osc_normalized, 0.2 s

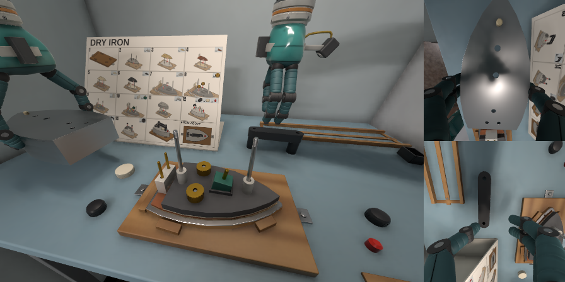R 476 -180 117, 0 1 -100, -97 25 1, 49, tips 0 -33 145, 12 32 147, -12 33 147. L 482 248 111, 1 0 -100, 89 -46 0, 102, tips 0 61 146, 12 -58 147, -12 -59 147. Base. Head -8 32. Camera 197 -12 225, 84 -12 -53, -14 -99 0

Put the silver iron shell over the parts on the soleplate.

[0.000, 0.000, 0.000, 0.000, 0.000, 0.000, 0.23, 0.000, 0.000, 0.000, 0.000, 0.000, 0.000, 0.000, 0.000, 0.000, -0.060, -0.130, 0.064, 0.002, 0.010, -0.346, -0.38, 0.000, 0.000, 0.000, 0.000, 0.000, 0.000, 0.000, 0.000, 0.000, 0.000, 0.000, 0.000, 0.000, 0.000]
